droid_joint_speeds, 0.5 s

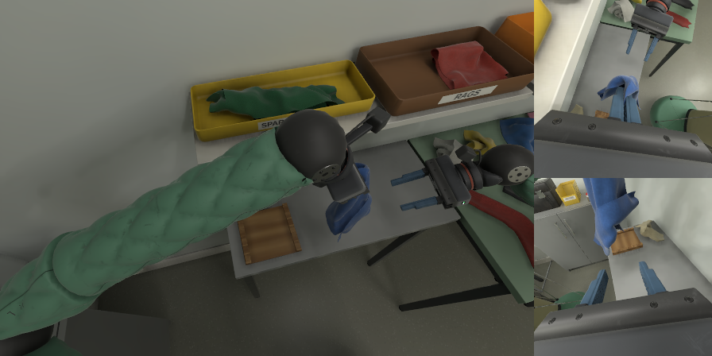R joints 50 61 -42 126 111 -55 -35, 631 -155 201, 11 88 -47, 99 -10 6, 56. L joints 96 43 -70 122 101 -72 -5, 633 8 339, 18 -57 -80, -98 -10 -14, 2. Torso joints 504. Base. Camera 417 211 748, 52 -9 -85, -21 -98 -3

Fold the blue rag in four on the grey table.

[0.16, -0.13, -0.06, -0.05, -0.03, -0.07, 0.12, 0.32, 0.00, 0.00, 0.00, 0.00, 0.00, 0.00, 0.00, 1.00, -0.001, 0.000, 0.000, 0.000]
